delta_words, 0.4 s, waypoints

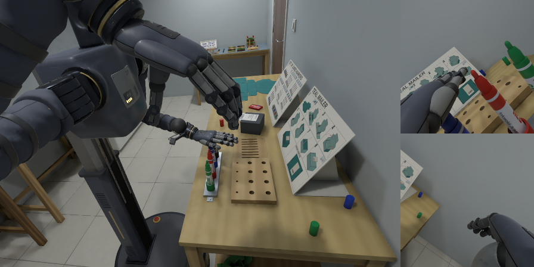R -31 138 279, 0 100 0, 99 0 -12, 96, tips 15 -12 123, 21 106 124, 4 106 125, -13 107 122, -28 104 102. L 5 564 739, 49 84 -25, -75 55 38, 29, tips 56 -104 74, 27 -144 97, 5 -153 102, -17 -145 98, -40 -123 85. Base. Camera 657, -7 52 85, 99 13 0

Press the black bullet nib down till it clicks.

R right 1 up 1 away 1 L right 6 up 43 away 40 tipright 1t500500500i500501501m500500500r500500500l500501501 B500500500
